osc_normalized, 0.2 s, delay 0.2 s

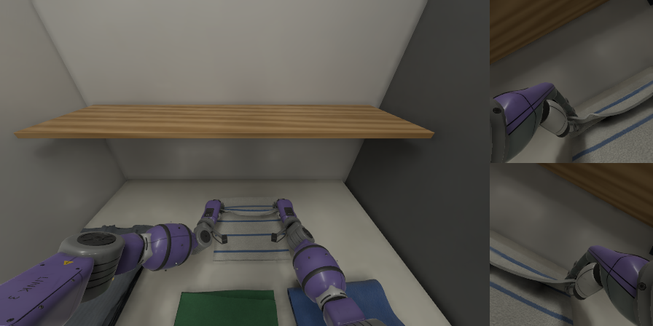R 603 -146 844, 62 14 -77, 78 -1 63, 0, tips 15 39 124, 22 56 126, 4 53 125, -13 54 121. L 597 109 844, 62 -16 -77, -78 1 -63, 1, tips 15 -38 125, 21 -55 126, 4 -53 125, -13 -54 122. Base. Head 0 34. Camera 92 0 1453, 83 0 -56, 0 -100 0

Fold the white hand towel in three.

[0.000, 0.000, 0.000, 0.000, 0.000, 0.000, 0.86, 0.003, 0.008, 0.005, 0.000, 0.000, 0.000, 0.000, -0.010, -0.001, 0.000, 0.000, 0.000, 0.000, 0.000, 0.000, 0.000, 0.000, 0.000, 0.87, 0.000, 0.000, 0.000, 0.001, 0.007, -0.001, -0.001, 0.010, -0.002, 0.000, 0.000, 0.000, 0.000, 0.000, 0.000, 0.000, 0.000]
